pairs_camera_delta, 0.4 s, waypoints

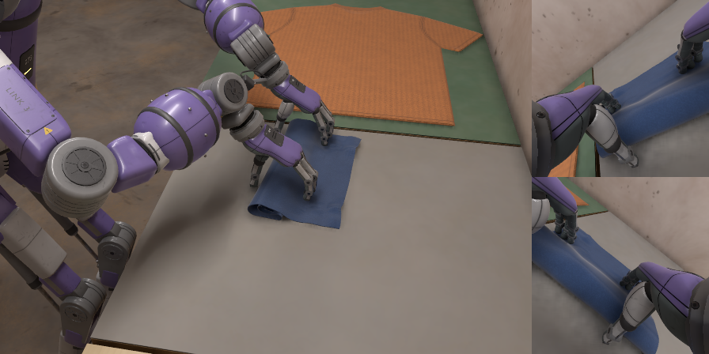R 30 14 1054, 0 78 62, 99 10 -13, 90, tips 15 -6 124, 21 99 126, 4 99 125, -13 100 121. L 76 -88 1182, 0 78 62, -99 -10 13, 90, tips 15 6 125, 21 -100 125, 4 -99 125, -13 -100 121. Base. Camera 1508, 1 -78 -62

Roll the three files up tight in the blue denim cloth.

R: position x=+0 y=+3 z=+2 rotation rx=+0.0 ry=+0.1 rz=+0.0 grip=-4 thumb thumb_x=+0 thumb_y=+3 thumb_z=+0 index index_x=+0 index_y=-2 index_z=+0 middle middle_x=+0 middle_y=-3 middle_z=+1 ring ring_x=+0 ring_y=-3 ring_z=+0 | L: position x=+0 y=+3 z=+3 grip=-4 thumb thumb_x=+0 thumb_y=-2 thumb_z=+0 index index_x=+0 index_y=+3 index_z=+0 middle middle_x=+0 middle_y=+4 middle_z=+1 ring ring_x=+0 ring_y=+3 ring_z=+0 | base forward=+0 left=+0 turn_left=+0.0
